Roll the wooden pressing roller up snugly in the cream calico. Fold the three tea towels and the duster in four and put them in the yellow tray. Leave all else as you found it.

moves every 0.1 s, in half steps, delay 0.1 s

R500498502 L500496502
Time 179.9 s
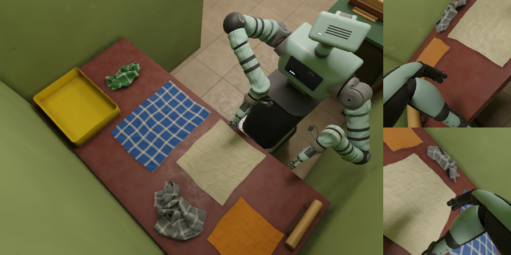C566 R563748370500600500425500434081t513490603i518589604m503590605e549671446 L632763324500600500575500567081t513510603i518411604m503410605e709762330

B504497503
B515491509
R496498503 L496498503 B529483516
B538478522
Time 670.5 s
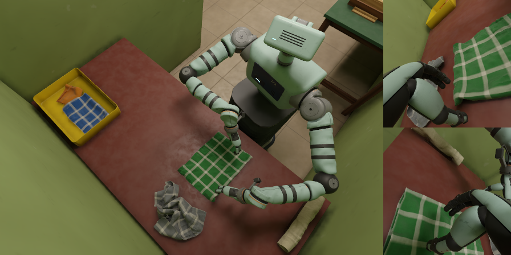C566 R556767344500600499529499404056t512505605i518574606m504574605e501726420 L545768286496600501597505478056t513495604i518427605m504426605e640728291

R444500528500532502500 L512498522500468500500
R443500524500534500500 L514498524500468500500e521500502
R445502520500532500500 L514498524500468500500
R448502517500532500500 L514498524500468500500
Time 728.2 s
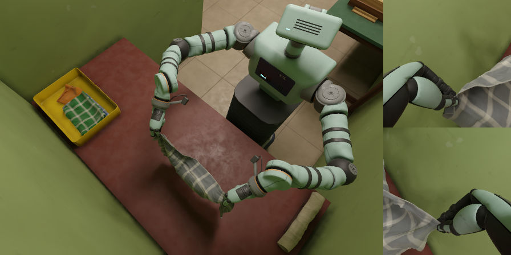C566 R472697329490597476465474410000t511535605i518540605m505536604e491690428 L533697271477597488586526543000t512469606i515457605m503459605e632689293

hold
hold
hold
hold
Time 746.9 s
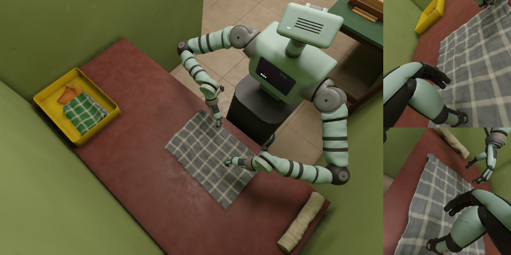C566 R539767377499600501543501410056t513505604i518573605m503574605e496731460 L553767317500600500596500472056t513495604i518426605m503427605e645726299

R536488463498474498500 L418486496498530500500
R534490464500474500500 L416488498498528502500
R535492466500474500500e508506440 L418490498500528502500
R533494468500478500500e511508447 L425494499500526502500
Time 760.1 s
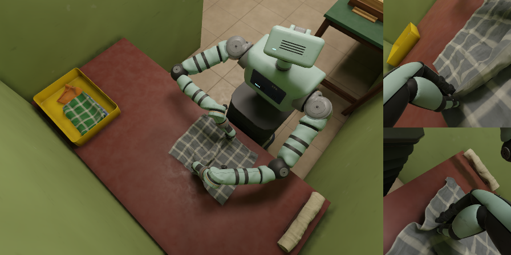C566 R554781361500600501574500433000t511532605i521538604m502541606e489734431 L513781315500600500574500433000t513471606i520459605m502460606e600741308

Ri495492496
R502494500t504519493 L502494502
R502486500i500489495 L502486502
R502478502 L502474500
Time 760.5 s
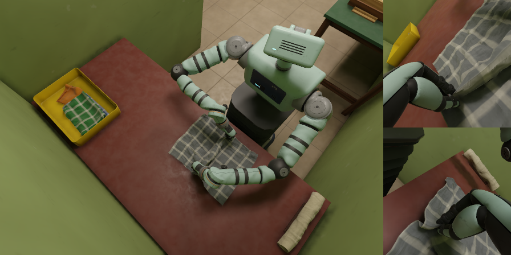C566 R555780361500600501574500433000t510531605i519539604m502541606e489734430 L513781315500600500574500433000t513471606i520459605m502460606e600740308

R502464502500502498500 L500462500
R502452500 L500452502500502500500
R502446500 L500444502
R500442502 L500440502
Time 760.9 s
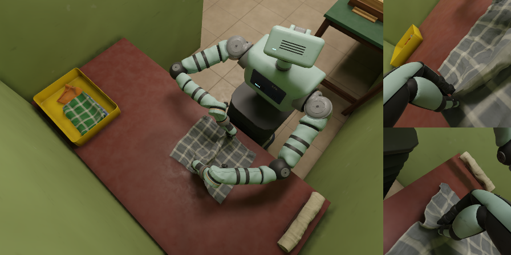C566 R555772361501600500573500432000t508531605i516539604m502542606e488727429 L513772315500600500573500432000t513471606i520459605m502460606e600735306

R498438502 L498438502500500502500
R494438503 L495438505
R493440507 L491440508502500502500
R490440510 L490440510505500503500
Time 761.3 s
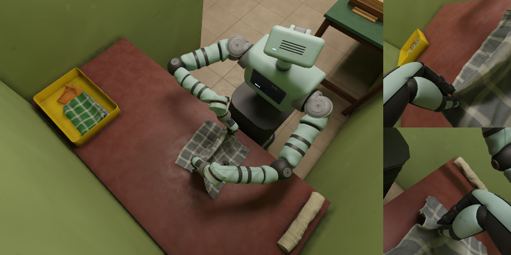C566 R554761361501600500573500432000t508531605i516539604m502542606e486720429 L512761316499600500573500432000t513471606i520459605m502460606e598730305

R488442510 L488440510
R486442511 L486442511503500504500
R484444511500500502500 L484442513503500506500
R482446511 L482444513505500505500
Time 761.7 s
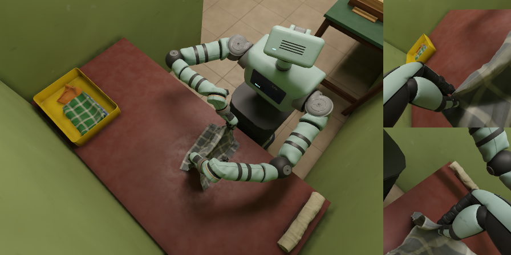C566 R551748363501600500573500432000t508531605i516539604m502542606e485710432 L508748317497600503573504432000t513471606i520459605m502460606e595724305

R478446512 L478446514505500505500
R472448515503500504500 L474448515505500505500
R469454518505500505500 L471452519505500505500
R465462522505500503500 L468460524505500507500
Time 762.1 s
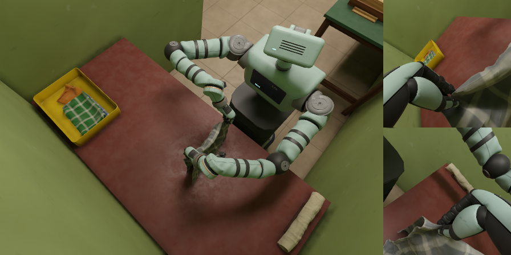C566 R545736365499600501573501432000t508531605i516539604m502542606e484702437 L503737320494600506573509432000t513471606i520459605m502460606e590717308

R463474531505500503500 L465474531505500507500
R462486537505500505500 L461486535503500506500
R466496536 L466494536503500506500
R471498530503500504500 L471496533
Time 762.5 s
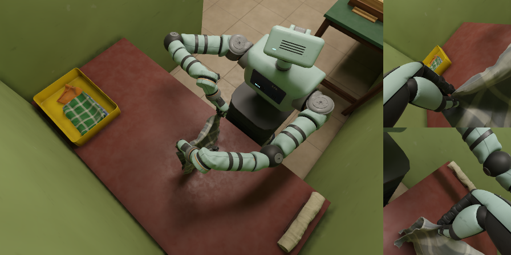C566 R535731373496600504573506432000t508531605i516539604m502542606e484698449 L493731328489599510572515432000t513471606i520459605m502460606e581712317

R479496522 L480496524
R488498514502500502500 L490498514500498502500
R497498505502500502500
L504498499500500502500
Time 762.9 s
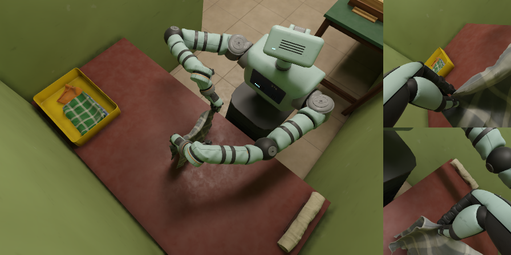C566 R531731377495600505573507432000t508531605i516539604m502542606e484697453 L488731332488599511572517433000t513471606i520459605m502460606e578711320

L504496499
hold
hold
hold
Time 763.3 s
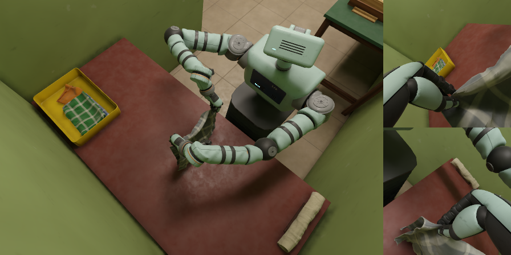C566 R530731377494600506573508432000t508531605i516539604m502542606e484697453 L488731332487599511572517433000t513471606i520459605m502460606e578711321

hold
hold
hold
L506496501
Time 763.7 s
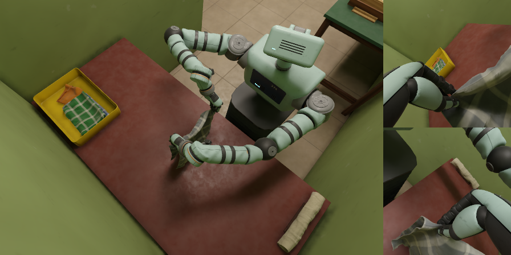C566 R530731377494600506573508432000t508531605i516539604m502542606e484697453 L488731332487599511572517433000t513471606i520459605m502460606e578711321

R504496499 L508496499
L508496499
hold
R504498501
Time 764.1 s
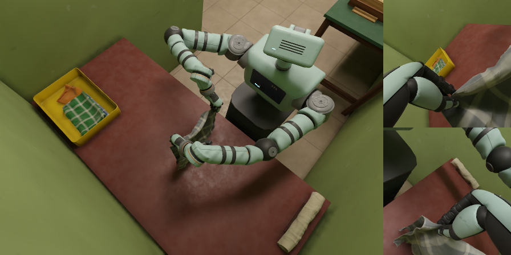C566 R531731377494600506573508432000t508531605i516539604m502542606e484697453 L488731332487599511572517433000t513471606i520459605m502460606e579711320

hold
hold
hold
hold
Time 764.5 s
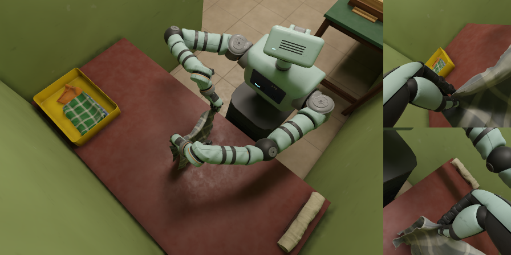C566 R531731377494600506573508432000t508531605i516539604m502542606e484697453 L489731332487599511572517433000t513471606i520459605m502460606e579711320

hold
hold
hold
hold
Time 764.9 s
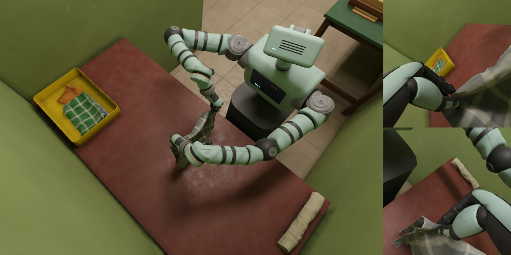C566 R531731377494600506573508432000t508531605i516539604m502542606e484697453 L489731332487599511572517433000t513471606i520459605m502460606e579711320

hold
hold
hold
hold
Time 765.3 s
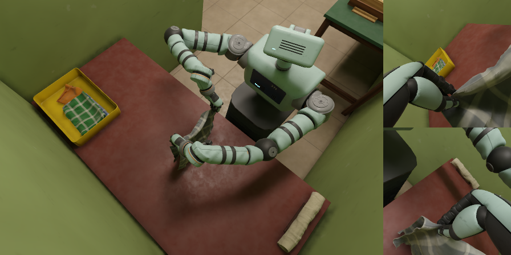C566 R531731377494600506573508432000t508531605i516539604m502542606e484697453 L489731332487599511572517433000t513471606i520459605m502460606e579711320

hold
hold
hold
hold
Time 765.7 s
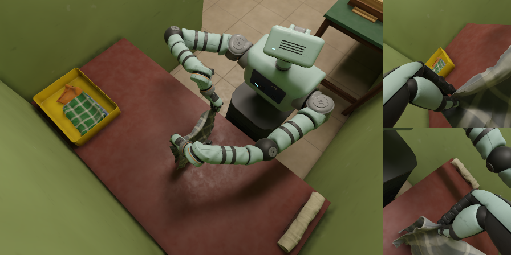C566 R531731377494600506573508432000t508531605i516539604m502542606e484697453 L489731332487599511572517433000t513471606i520459605m502460606e579711320

hold
hold
hold
hold
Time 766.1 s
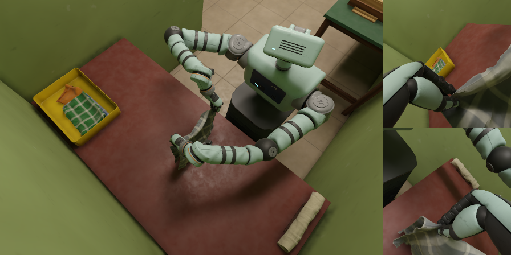C566 R531731377494600506573508432000t508531605i516539604m502542606e484697453 L489731332487599511572517433000t513471606i520459605m502460606e579711320

hold
R504498499
R508504497500500502500 L508504499502500502500
R511510494503500504500 L511512494505500503500
R515520491505500505500 L514522489507500505500
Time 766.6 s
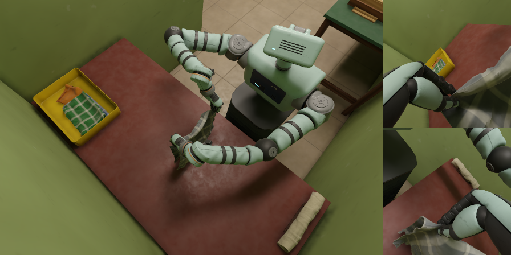C566 R531732377494600506573509432000t508531605i516539604m502542606e484697453 L489731332487598512572518433000t513471606i520459605m502460606e579712319

R520528486505502507500 L518528485507502507500
R525534481505500507500 L523534482508502509500
R527536479505500507500 L527536479507500507500
R528534477503500508500 L530536476505500505500
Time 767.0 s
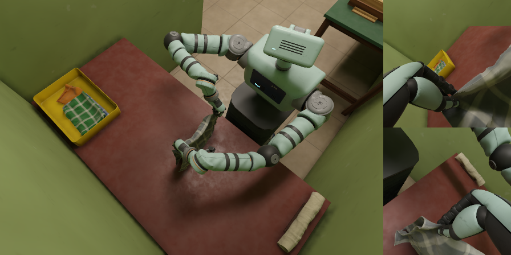C566 R535738374489599510572515432000t508531605i516539604m502542606e484699445 L492738329482597517570525433000t513471606i520459605m502460606e584720315

R528534475503500506500 L530536474505500505500
R530534474505500505500 L530534476505500505500
R530534474505500505500 L530532476505500505500
R528532475503500504500 L530532474505500505500
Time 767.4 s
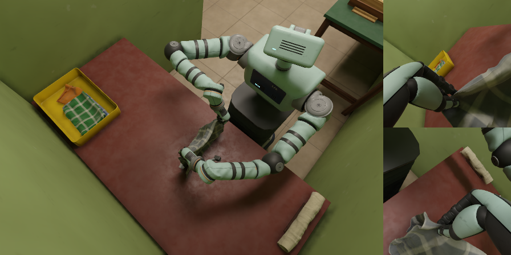C566 R540747369485598514571521433000t508531605i516539604m502542606e485702434 L498747323478595521569530435000t513471606i520459605m502460606e591730310

R528532477503500504500 L530534474505500503500e528524487
R530534476503500506500 L530534476505500503500
R530534474503500506500 L530534474505500505500
R528532475505500505500 L528534477505500505500
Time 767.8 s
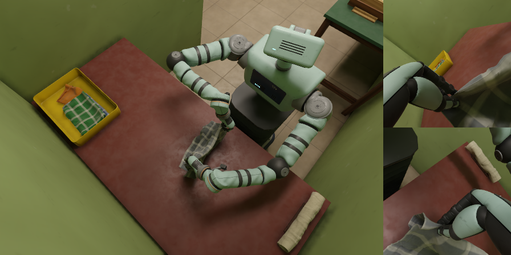C566 R546755363481597517570525434000t508531605i516539604m502542606e488706423 L504755318475594524569535436000t513471606i520459605m502460606e598736307

R528532477505500505500 L528534477505500505500
R528534477503500506500 L530532476505500505500
R528534475503500506500 L530532476503500506500
R530532474503500504500 L530532474503500504500
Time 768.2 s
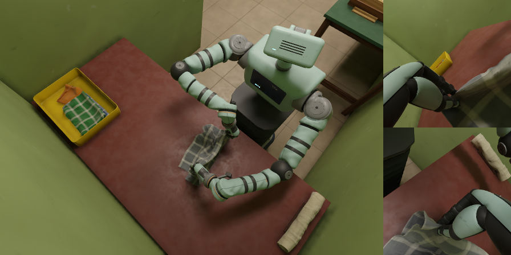C566 R552763357477595521569531435000t508531605i516539604m502542606e492709412 L510763312471591528567541438000t513471606i520459605m502460606e605743306

R530530474503500504500 L530532474505500503500
R530530474505500505500 L530530474505500505500
R530530474505500507500e535524457 L530530474505500505500
R532528474503500508500 L530528474505500505500
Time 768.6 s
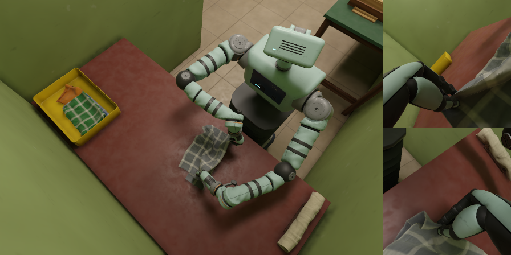C566 R559772350473593525568537436000t508531605i516539604m502542606e501714400 L517771305467589531565546439000t513472606i520459605m502460606e611749306

R532528474503500506500 L532528474503502504500
R532526472503500504500 L534526472503500504500
R532524472503500504500 L532524472
R532522472 L532522472
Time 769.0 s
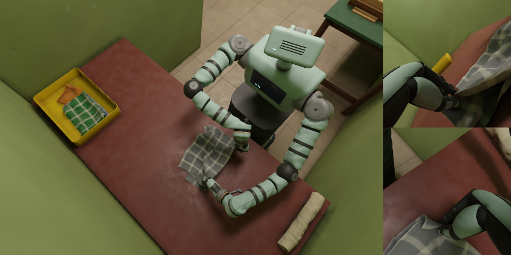C566 R566778344469591529566542438000t508531605i516539604m502542606e510718391 L524778299464587534563550441000t513471606i520459605m502460606e615751306

R532520472 L534520472500500500500
R532516472 L532516474
R528512477 L527512479
R522508484 L522508484
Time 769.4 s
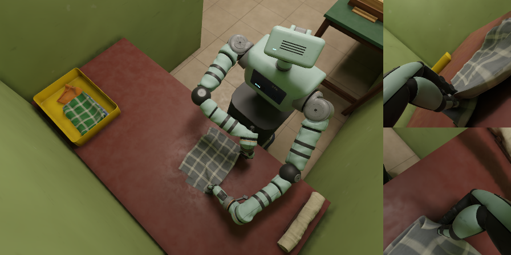C566 R573783338469590529566543438000t508531605i516539604m502542606e517720387 L530783293464587534563550441000t513471606i520459605m502460606e617752305

R514504489 L514502489
L508500497
hold
L501496504
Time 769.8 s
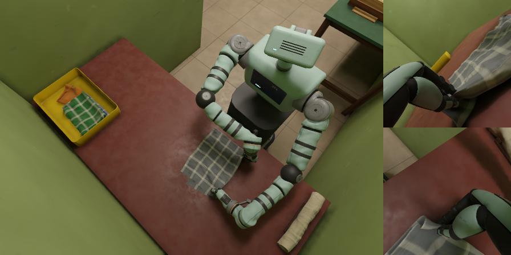C566 R576784335469591529566542438000t508531605i516539604m502542606e521722385 L534785290464587534563550441000t513471606i520459605m502460606e618751305

hold
hold
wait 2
R499496504 L499496506
R497496505 L497496507
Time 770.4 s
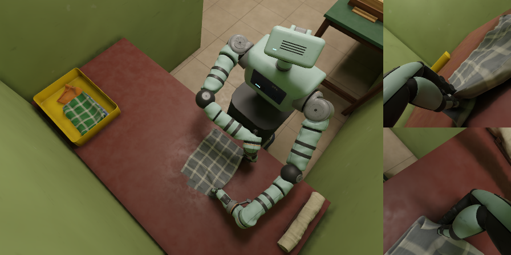C566 R576784335469591529566542438000t508531605i516539604m502542606e520722385 L534785290464587534563550441000t513471606i520459605m502460606e618751305

R499498504
hold
hold
R502494500 L504492501
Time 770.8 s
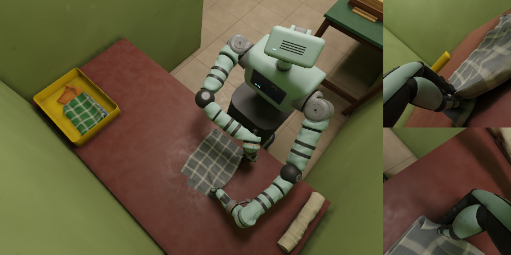C566 R576785335469591529566542438000t508531605i516539604m502542606e520722385 L533785290464587534563550441000t513471606i520459605m502460606e618751305

R506490497500500498500 L506490497498500498500
R511488494497500496500 L511488494495500497500
R513486492495500497500 L515484491495500495500
R516484489495500495500 L516484489495500495500
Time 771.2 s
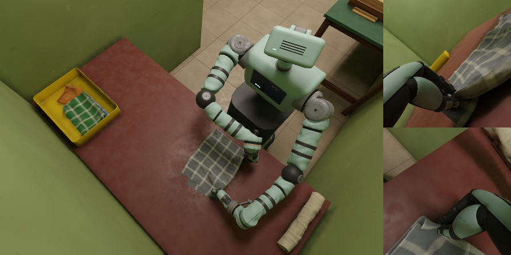C566 R577783334471591528567540437000t508531605i516539604m502542606e521722384 L535783288465588532564547440000t513471606i520459605m502460606e619751304

R520486484495500493500 L518484485493500495500
R520490484495500493500 L522488484493500493500
R520492484493500495500 L522490484495500493500
R521494482493500495500 L522494484495500493500
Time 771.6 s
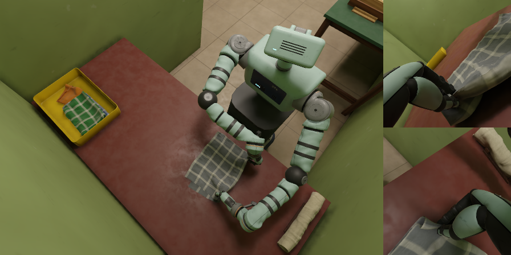C566 R582781330475594524568535436000t508531605i516539604m502542606e523722383 L539781284470591528566541438000t513471606i520459605m502460606e622749302

R521496482495500493500 L521496482493500493500
R522498484495500493500 L521496482493500495500
R522500484493500495500 L522496484495500495500
R520500484493500495500 L520498486495500495500
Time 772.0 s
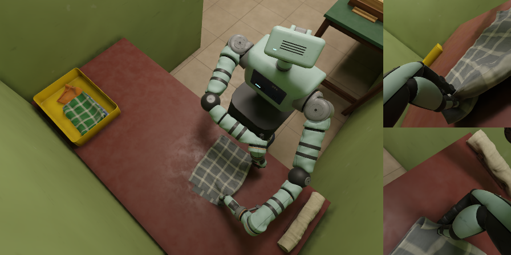C566 R587781324480596520570528435000t508531605i516539604m502542606e528724381 L545781279474594524568535436000t513471606i520459605m502460606e624746300

R516500487495500495500 L516500489495500495500
R511500492495500497500 L513500492
R507500495 L509500494498500498500
R504500499498500498500 L504498499498500498500
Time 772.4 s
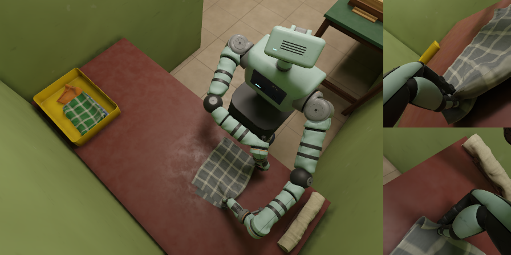C566 R590782322482597517571525434000t508531605i516539604m502542606e529726381 L547782277477595522569532435000t513471606i520459605m502460606e625745299

hold
R501496504
hold
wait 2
R502498502502500502500 L502498502500500502500
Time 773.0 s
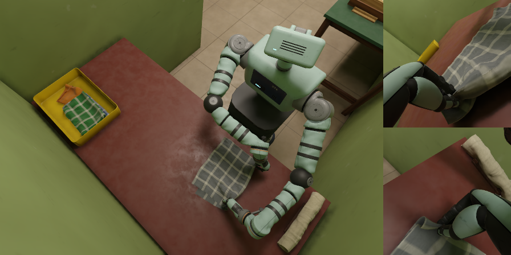C566 R590782322483597517571524434000t508531605i516539604m502542606e530726381 L548782276477595521569531435000t513471606i519459605m502460606e625745299

R504502499505500505500 L504500499503500504500
R506506497505500507500 L508504499505500503500
R507506495508500509500e532486484 L508506499505500505500
R508504497508500509500e530480485 L506506499505500505500
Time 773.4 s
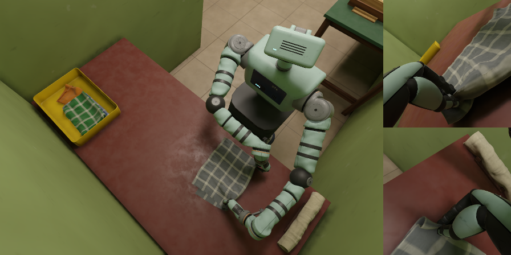C566 R591783321479596521570530435000t508531605i516539604m502542606e535724379 L549783275475594524569534436000t513471606i520459605m502460606e625746299

R504502499505500505500e521486490 L504502499503500504500
L502498502
hold
L501496504500500500500
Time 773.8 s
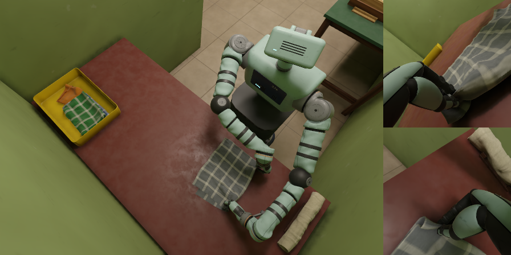C566 R592784320475594524569534436000t508531605i516539604m502542606e537722377 L549784275473593525568537436000t513471606i520459605m502460606e624746299

hold
hold
hold
Rt505512496i501497498m501499498
Rt505497499i502512502m501512500
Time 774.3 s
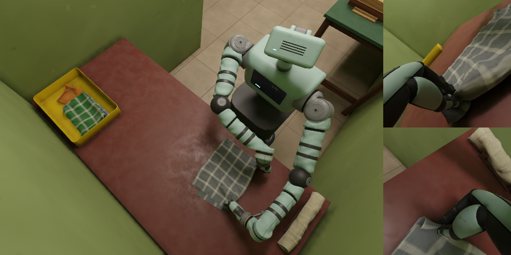C566 R592784320476594524569534436000t508531605i516539604m502542606e537722377 L549784275473593526568537436000t513471606i520459605m502460606e624746299

Rt504486500i502521501m500518500
Rt504483500i501521500m501515499
Ri501515499m501512499
Rt500494500i500506500m501506500
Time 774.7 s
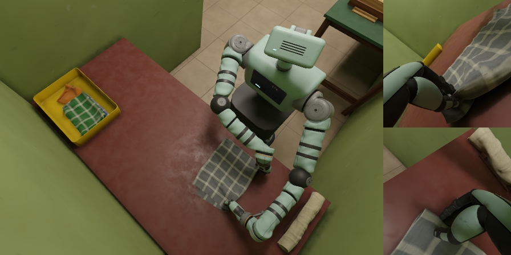C566 R592784320476594524569534436022t512522604i518556606m503557605e537722377 L549784275473593526568537436000t513471606i520459605m502460606e624746299

hold
hold
hold
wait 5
R504498501496500499500
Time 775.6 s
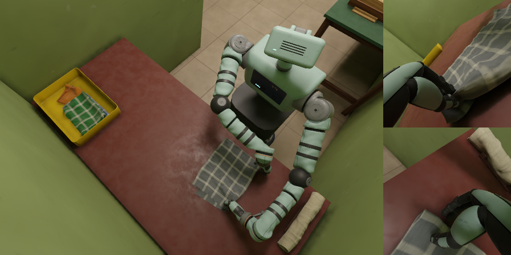C566 R592784320476594524569534436035t512515604i518562606m504563605e537722377 L549784275473593526568537436000t513471606i520459605m502460606e624746299

R508500497493500495500e498496500
R509500494488500490500e492492501
R512500490485500484500e489496504
R518500485483500485500e494500503
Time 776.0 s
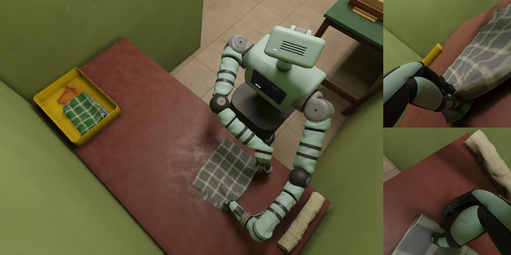C566 R594785318481597517570526434035t512515604i518562606m504563605e536721377 L549784275473593526568537437000t513471606i520459605m502460606e624746299

R522498484483500483500e496508503
R518492487483500483500e490504504
R512486490483502483500e485496505
R506476497488502488500e484488503
